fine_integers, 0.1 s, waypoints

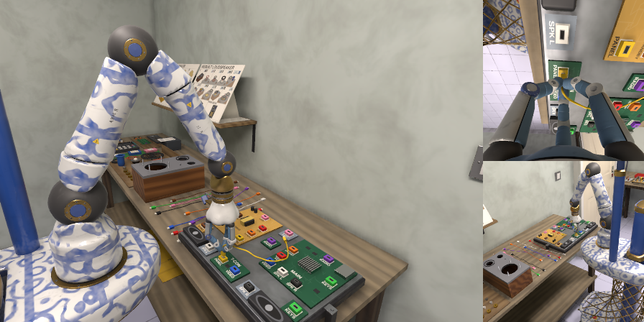R 382 -81 96, 0 -3 -100, 89 -45 1, 0, tips 0 -8 147, 5 3 145, -7 4 146. Base. Camera 17 -637 588, 57 75 -33, 80 -60 2
38179,-8064,9614,26564,16287,-287,0,0,-824,14663,492,333,14491,-687,428,14632,0,0,0

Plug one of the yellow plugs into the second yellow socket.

38031,-7930,8825,26671,16300,-360,0,0,43,14257,306,28,14480,799,-466,13722,15,7,2
